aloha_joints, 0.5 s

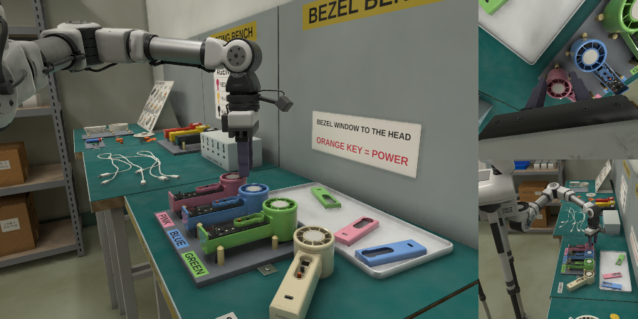R joints -48 103 92 116 78 82 -10, 669 -81 98, -1 -1 -100, -84 -55 1, 46. Torso joints 603. Base. Camera 182 -522 290, 70 66 -26, 68 -73 -4
[-0.836, 1.804, 1.612, 2.031, 1.369, 1.430, -0.181, 0.41, 0.603, 0.000, 0.000, 0.000]

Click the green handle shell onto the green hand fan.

[-0.558, 1.714, 1.646, 1.663, 1.430, 1.483, 0.677, 0.41, 0.603, 0.000, 0.000, 0.000]
